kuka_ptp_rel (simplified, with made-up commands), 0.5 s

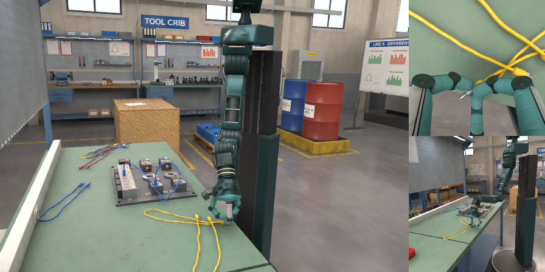R joints -31 20 83 12 -64 162, 487 263 878, 2 0 -100, -67 -74 -1, 5, tips 0 -14 136, 3 2 129, -13 7 137. Torso joints 754. Base. Camera 1268 820 1414, -74 -63 -24, -65 76 2

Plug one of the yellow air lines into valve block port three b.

PTP_REL {A1 -2.36, A2 4.69, A3 -12.26, A4 -2.27, A5 7.20, A6 3.83}
GRIP(0.1)
SET_thumb({thumb_x 0.0, thumb_y -1.6, thumb_z 1.1})
SET_index({index_x 3.9, index_y 1.5, index_z 4.1})
SET_middle({middle_x -2.3, middle_y 0.6, middle_z 1.7})
